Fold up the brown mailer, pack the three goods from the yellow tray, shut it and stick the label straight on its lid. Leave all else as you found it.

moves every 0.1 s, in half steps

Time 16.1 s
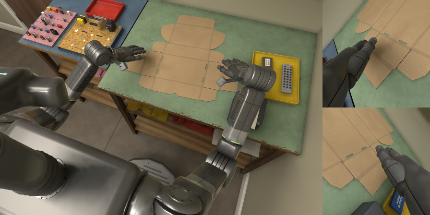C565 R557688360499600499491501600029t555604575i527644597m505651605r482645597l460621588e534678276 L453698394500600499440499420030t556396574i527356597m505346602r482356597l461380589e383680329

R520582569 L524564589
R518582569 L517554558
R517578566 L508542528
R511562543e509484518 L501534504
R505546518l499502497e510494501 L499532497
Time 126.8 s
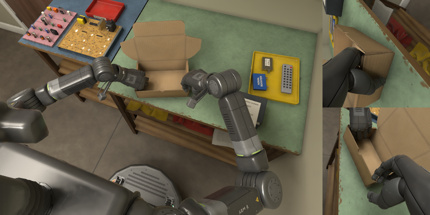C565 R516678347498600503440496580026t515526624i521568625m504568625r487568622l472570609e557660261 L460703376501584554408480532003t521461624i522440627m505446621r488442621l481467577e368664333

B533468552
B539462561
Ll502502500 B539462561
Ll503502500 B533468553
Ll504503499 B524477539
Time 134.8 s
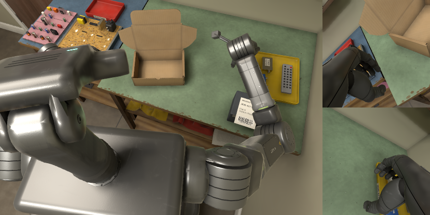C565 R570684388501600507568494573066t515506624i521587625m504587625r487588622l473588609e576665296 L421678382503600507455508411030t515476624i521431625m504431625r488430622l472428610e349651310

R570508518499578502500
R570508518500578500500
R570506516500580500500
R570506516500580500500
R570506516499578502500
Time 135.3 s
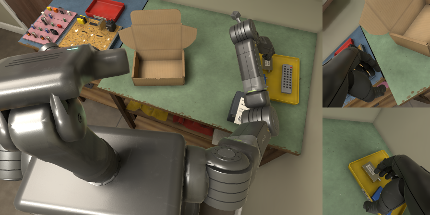C565 R588686392503600506599496517066t515506624i521587625m504587625r487588622l473588609e567663309 L421678382503600506455507411030t515476624i521431625m504431625r488430622l472428610e349651310

R570506518499570502500
R570504516500558500500
R570504516500536500500
R567504513
R546502508
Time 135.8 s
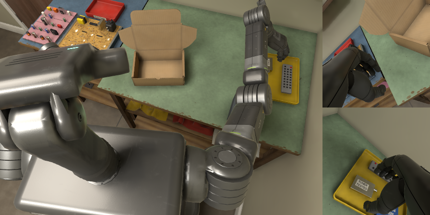C565 R604688396504600504597497477066t515506624i521587625m504587625r487588622l473588609e562650322 L421678383503600506455507411030t515476624i521431625m504431625r488430622l472428610e349651310

hold
hold
R498498499
hold
hold
L501498496
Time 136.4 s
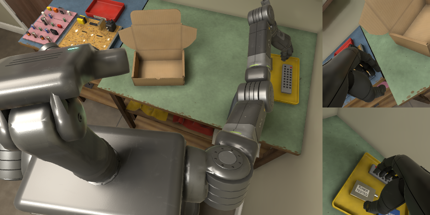C565 R607688397504600504597497477066t515506624i521587625m504587625r487588622l473588609e563649323 L421678382503600506455507411030t515476624i521431625m504431625r488430622l472428610e349651310

L500496494
L498496493
hold
hold
hold
R501520498
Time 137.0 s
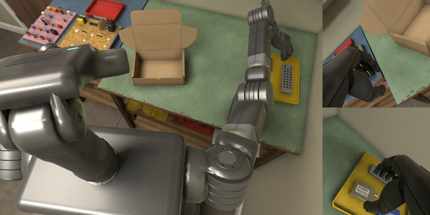C565 R607688397504600504597497477066t515506624i521587625m504587625r487588622l473588609e563649323 L421678382503600506455507411030t515476624i521431625m504431625r488430622l472428610e349650310

R501542496
R502558494
R504558495
R504552495
R501544496
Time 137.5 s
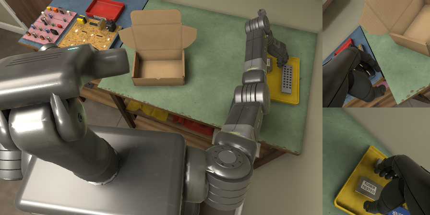C565 R607699396504600504597497477066t515506624i521587625m504587625r487588622l473588609e561652323 L421678382503600506455507411030t515476624i521431625m504431625r488430622l472428610e349651310

R499532497
R499524497
hold
R501504498
hold
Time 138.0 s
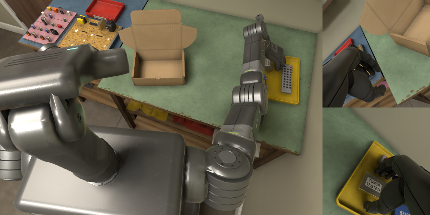C565 R607705396504600504597497477066t515506624i521587625m504587625r487588622l473588609e560652323 L421678382503600506455507411030t515476624i521431625m504431625r488430622l472428610e349650310

Rt501500500
hold
Rt501506500i500495500m500494500r500495500l500497500
Rt501512500i500489500m500489500r500489500l500491500
Rt501513500i500488500m500488500r500488500
Rt500512500i500488500m500488500r500488500l499495498
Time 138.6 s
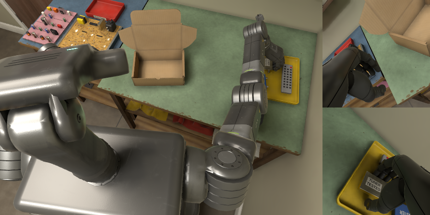C565 R607705396504600505597497477049t515513624i521578625m504578625r487578622l473579610e560652323 L421678382503600506455507411030t515476624i521431625m504431625r488430622l472428610e349651310

Rt500511500i500488500m500488500r500488500l499494499
Rt500510500i500488500m500488500r500488500l500490500
Rt500507499i500498499m500500499r500499500l500493500
Rt501518497i500496498m500500498r501498499l500496500
Rt502526494i500493497m500499498r501500499
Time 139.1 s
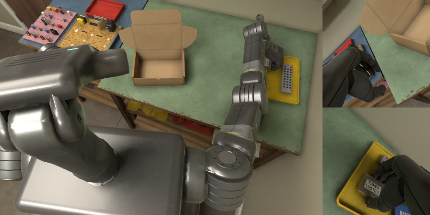C565 R607705396504600505597497477041t515515625i521570626m504570626r487570622l473570609e560652323 L421678382503600506455507411030t515476624i521431625m504431625r488430622l472428610e349651310

Rm500496498r501496499
Rt501525494i500487497m501492498r500496499l500497500
Rt500523495i499485497
hold
Ri499486497m500492498
hold
R501498496
R501478496
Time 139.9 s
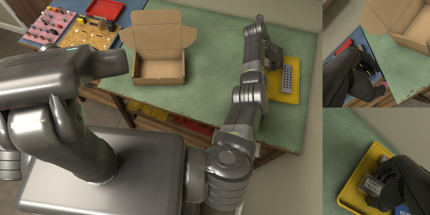C565 R607705396504600504597497477039t516518624i520571626m504571625r487571622l472567609e560652323 L421678382503600506455507411030t515476624i521431625m504431625r488430622l472428610e349651310

R501450496
R501414498501500498500e523486495
R501398498
R501422498
R501462498
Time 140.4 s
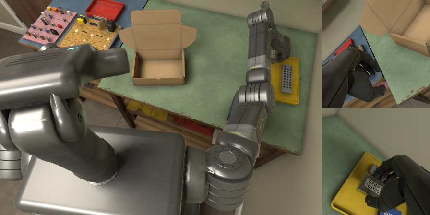C565 R607688396505600505597496477039t516518624i520571626m504571625r487571622l472567609e564649322 L421678382503600507455507411030t515476624i521431625m504431625r488430622l472428610e349650310

hold
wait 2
Rt499524494
hold
R499496497
hold
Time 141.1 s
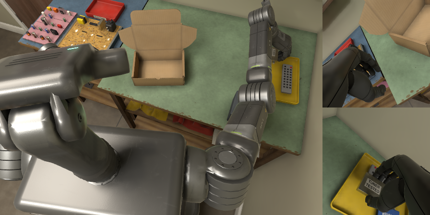C565 R607688396505600504597496477039t516518624i520571626m504571625r487571622l472567609e564649322 L421678382503600506455507411030t515476624i521431625m504431625r488430622l472428610e349650310

hold
hold
R466474495
R426454495500496500500
R388456496500480500500
R372474495500460500500
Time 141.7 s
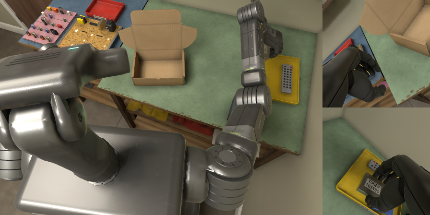C565 R596682396505600505598496481039t515518624i520571626m504571625r487571622l472567609e562653321 L421678382503600506455507411030t515476624i521431625m504431625r488430622l472428610e349650310

R363490495499446502500e489552469
R363494495499440502500e490544472
R363496495499440502500e488538477
R363498497500438500500e483534482
R361498496500438500500e479528487
